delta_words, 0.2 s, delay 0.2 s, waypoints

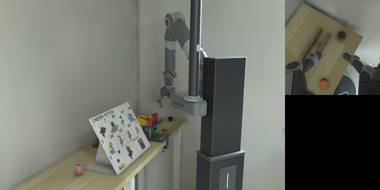R 178 498 2130, -3 89 46, 100 0 7, 59, tips 0 -42 176, 30 124 157, 0 40 178, -30 125 157. Base. Camera 654, 0 19 98, 100 0 0

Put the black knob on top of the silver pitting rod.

R right 30 down 40 away 90 tipnear 7 cw 9 close 1t500500500i500500500m500500500r500501500 B500500500
